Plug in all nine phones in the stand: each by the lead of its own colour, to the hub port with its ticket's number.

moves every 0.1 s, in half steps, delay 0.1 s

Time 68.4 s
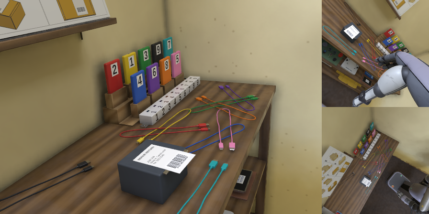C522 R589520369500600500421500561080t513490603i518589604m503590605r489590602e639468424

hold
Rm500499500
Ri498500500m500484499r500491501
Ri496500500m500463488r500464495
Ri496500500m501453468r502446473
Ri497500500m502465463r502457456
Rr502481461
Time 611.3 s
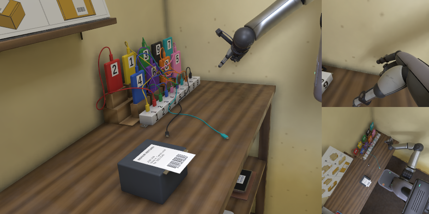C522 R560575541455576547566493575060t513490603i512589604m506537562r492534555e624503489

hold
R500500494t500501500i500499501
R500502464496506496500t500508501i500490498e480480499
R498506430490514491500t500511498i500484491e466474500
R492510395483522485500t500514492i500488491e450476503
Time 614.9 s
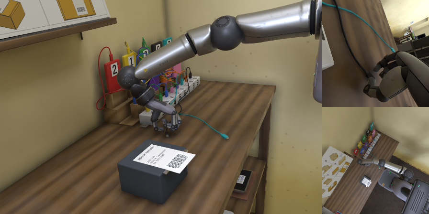C522 R496604451499599488600500497008t515524590i515554592m505537562r492534555e541533451

R502512498
hold
hold
Ri499500501
hold
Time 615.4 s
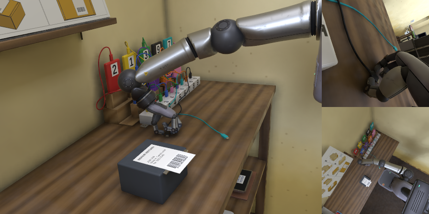C522 R497606451499599488600500496008t515524590i515554591m505537562r492534555e541535449

Rt500505500i500496501
hold
Ri500496501
Ri500496501
Rt500498499i500499499
Rt500501498i500497498m500500498r500500498
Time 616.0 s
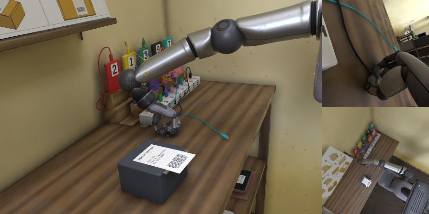C522 R497606451499599488600500496002t515528591i515550592m505537562r492534555e541535450

R500500498m500500497
R500492498t500503499i500497500r500500497
R500484498m500500497
R500476500t501503499r500500498
R502468500i501497499m500500497r500500498
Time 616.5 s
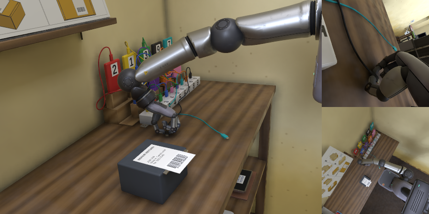C522 R496605450499599488600501496002t514528590i515549591m505537558r492534552e541534450

R502462498t501504499r500500498
R502464498m500500497r500500498
Ri500496498r500501498
hold
hold
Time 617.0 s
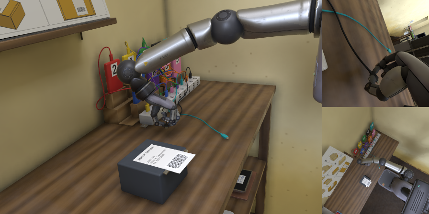C522 R497599451499599488600501496002t515528590i515549591m506537555r492535549e542529453

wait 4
R502498498
hold
hold
hold
R508468504504498498500t500507497i501493496
R515436511508496498500t501511495i502489494
R535410528516490499500t501513494i502487493m500501499r500501499
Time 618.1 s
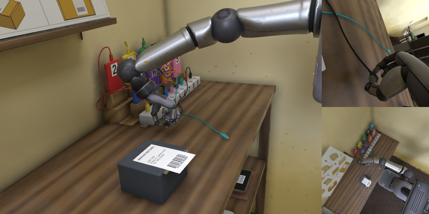C522 R497597451500599488600500497002t515528590i515549591m506537555r492535549e542529454

R556404545524484501500i503487492
R573406560532478502500t501514493m500501499r500501499
R583412567536474502500t502513493m500500499
R582418571538474502500r500500499
R580424572540474504500
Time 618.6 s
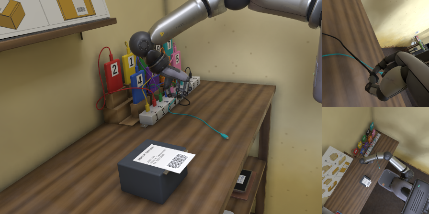C522 R509579462498600507600501510002t514528590i515549592m506538553r492536548e551509466

R574428574540474504500
R568432576540474506500
R562436577540472508500
R558440579540472510500
R556442581538472510500
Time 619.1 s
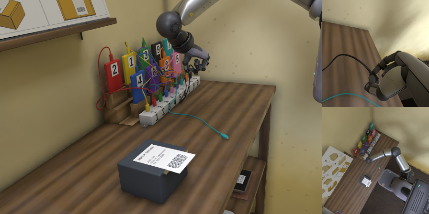C522 R523565479489594533596501529002t515528590i515549592m506538553r492536547e566493474

R552446583537474512500
R547448585537474514500
R543450586537474516500
R539450588537474518500
R533452590535474518500
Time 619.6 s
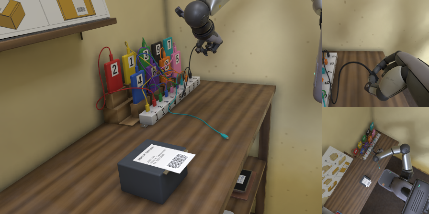C522 R532554497472580552588500547002t515528590i515549592m506538553r492536547e584484479

R527454594535474520500
R517458597533472522500
R503460600533472524500
R486466603533472524500
R466472602531474526500
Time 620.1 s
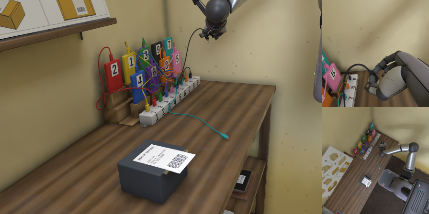C522 R535544518450561561578500563002t515528590i515549592m506538553r492536547e602484483

R448480601531474526500
R431488596529474528500
R417498594528472530500
R403506589526472531500
R393514582524474531500
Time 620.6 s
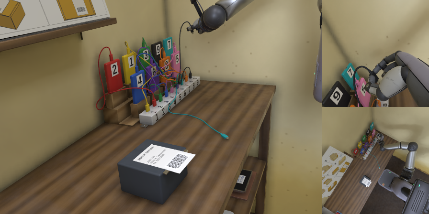C522 R523541538429537560565500576002t515528590i515549592m506538553r492536547e603490486

R388520576522476529500
R386524568521478527500
R393524556513484519500
R403524547507490512500
R420518534
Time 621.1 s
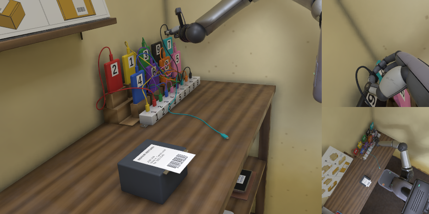C522 R500544553416515552553499585002t515528590i515549592m506538553r492536547e585501487

R436514527
R459508514
hold
R494500500
hold
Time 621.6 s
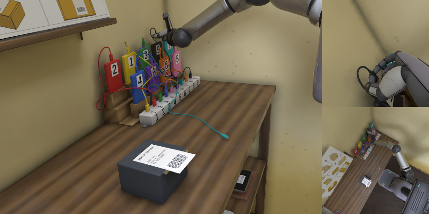C522 R490547558415514551552499586002t515528590i515549592m506538553r492536547e573509484

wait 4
R500496496
hold
hold
R500504496510500505500
R500512498516502509500
R500514498516502509500
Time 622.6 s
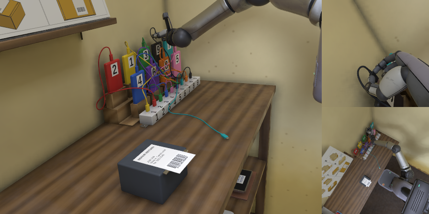C522 R490547558415513551552499586002t515528590i515549592m506538553r492536547e572509484

R500510498
R500506496
R502502496
R502502496502500500500
R500504498
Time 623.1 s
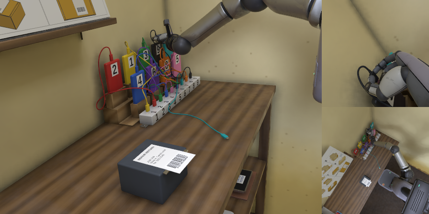C522 R490549558415506553552495585002t515528590i515549592m506538553r492536547e570513484

R500504498
hold
hold
R500502498500500498500t501517490i503485490
R500504496502500496500t502522486i505480486
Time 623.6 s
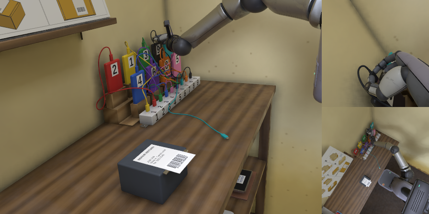C522 R490549558415505553552494585002t516528590i515549592m506538553r492536547e570513484

R498506496504500494500i505480485
R498508496504500492500t502522485
R498510498504500492500t502523484i505479484
R498512498504500492500
R498512498
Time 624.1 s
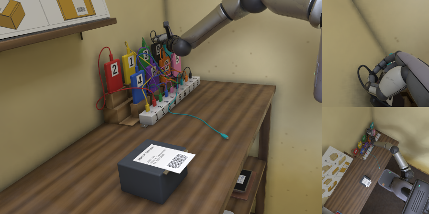C522 R490550558416507553552490585002t516529591i515549592m506538553r492536547e569514484

hold
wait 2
R498510498
R498512498
R500514498498500500500
R500516498498498502500
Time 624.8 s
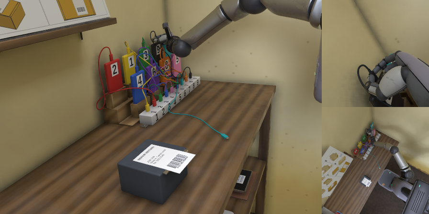C522 R490550558416507553552488584001t517529591i515549592m506538553r492536547e568514483

R500516498498498504500
R500516500498498508500
hold
R498514500
R496514500498500492500
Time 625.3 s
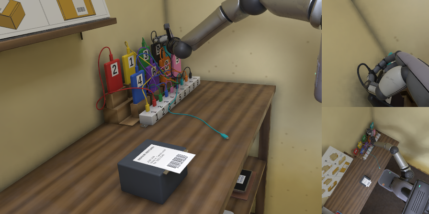C522 R490551558415504553552490585001t518530591i515549592m506538553r492536547e569515483

R496512500499500482500
R496512500499500482500
hold
R498512500498500498500
R498512500498500506500
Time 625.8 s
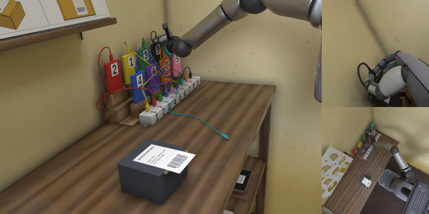C522 R490551558416510553551487585001t518530590i515549592m506538553r492536547e569514483

hold
hold
R498512498
R498512498500500500500
hold
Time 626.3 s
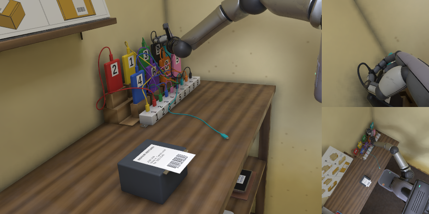C522 R490551558415508553552489585001t518530591i515549592m506538553r492536547e569515483

hold
R498512500
R498512500496500498500
R498512500494500494500
R496512500495500490500
R496514500493500486500
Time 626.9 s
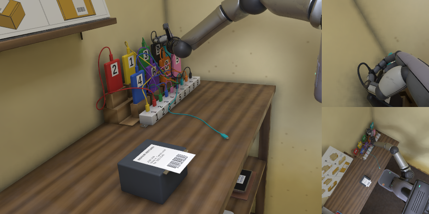C522 R490551558416508553552489585001t518530591i515549592m506538553r492536547e569515483

R496514500495500484500
R496514500495500484500
R496514500497500486500
hold
R498512500498500498500
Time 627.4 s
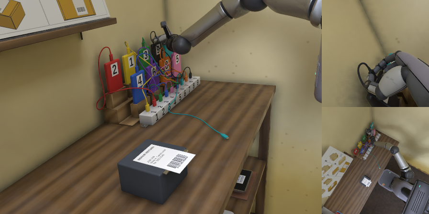C522 R490551558417518553551486585001t518530591i515549592m506538553r492536547e569512483

R500510498499500510500
R500510498501500516500
R500510498501500514500
R500510498500500506500
R498508498498500496500
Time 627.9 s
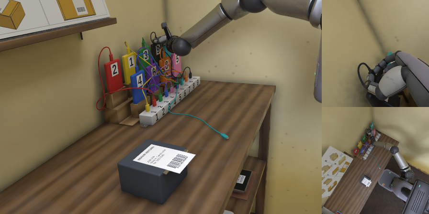C522 R490552558416513553552488585001t518530591i515549592m506538553r492536547e569514483

R498508498498500492500
R498508500498500492500
hold
hold
hold
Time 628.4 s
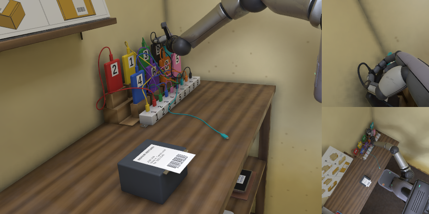C522 R490552558417515553552487585001t518530591i515549592m506538553r492536547e569513483

R500502498t500522485i505478484
R502498498t499517490i504484489m500500502r500500502
R502496498t497504498i501496496m500499506r500498505
R502496498t496495499i499505499r500499505
R510494493t496493500i499507500m500500505r500499505
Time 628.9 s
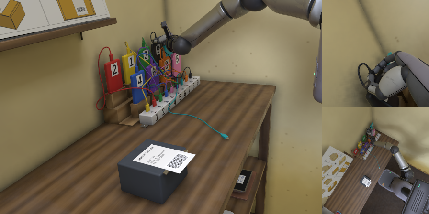C522 R490552558417516553551488585001t518529591i515549592m506537557r492535550e569512483

R523492487t497495500i500505500m500501503r500499504
R541488476t498496500i500502500m500500504r500499503
R558482467t498498500
R578478456t499500500
R595476445500500498500t501501500
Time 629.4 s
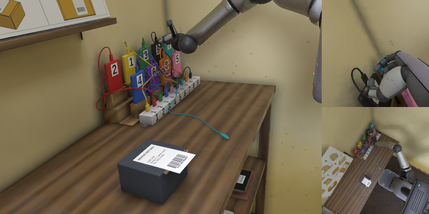C522 R497550555417516553552487585010t514523590i515555591m506537562r492534555e575507485

R600482433494504492500i500499500
R596488425487508485500t501501500e600456511
R578502422481512477500e578460502
R562514423476514471500
R546524424474514467500
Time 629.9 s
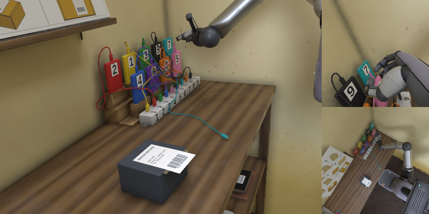C522 R515548541421527555554489583008t515524590i515554591m506537563r492534555e594497488

R536528424472516466500
R530530424472518466500
R526532425470518468500
R524534423470518468500
R522534423470518468500
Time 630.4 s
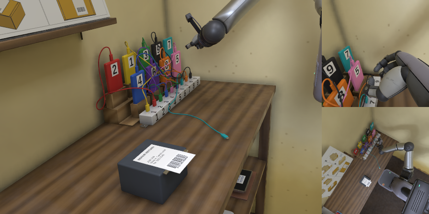C522 R523555526437554555561492579008t515524590i515554591m506537563r492534555e596491486

R522534419468518468500
R521534417468518470500
R521536415467518472500
R521536413467518472500
R519536409465518472500
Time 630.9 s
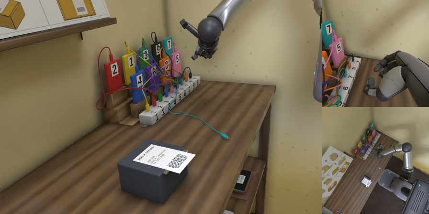C522 R528563510457577547570495572008t515524590i515554591m506537563r492534555e590488483

R519538407465518474500
R517538401465518474500
R517540399465518476500
R518540393463520476500
R516542391463520476500
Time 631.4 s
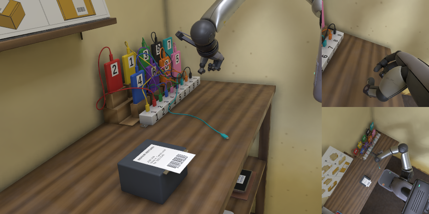C522 R533572490478593531578498563008t515524590i515554591m506537563r492534555e582489481

R514544385463520476500
R512546380463518478500
R511550376463518480500
R509552374463518480500
R509556374463518482500
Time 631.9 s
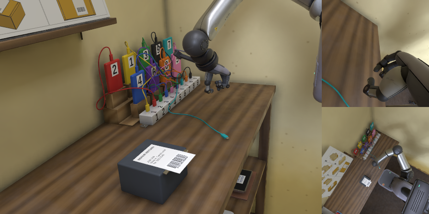C522 R537582466496600508585499552008t515524590i515554591m506537563r492534555e571494478

R507558378465518482500
R504562394471516486500
R503566414477512489500
R501564444
R502558470492504498500
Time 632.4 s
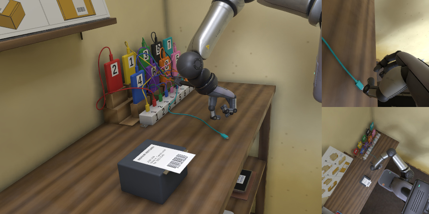C522 R538594443507599487590499543008t515524590i515554591m506537563r492534555e560505474

R501540488
hold
hold
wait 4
R500500500
hold
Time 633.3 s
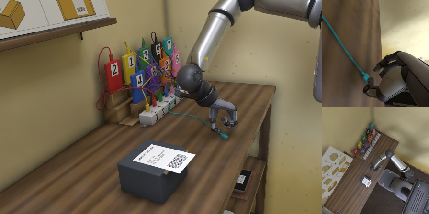C522 R538601441507598484591500542008t515524590i515554591m506537563r492534555e556511473

hold
R500512498
R500524498
R500530498
R498524498
R498518498
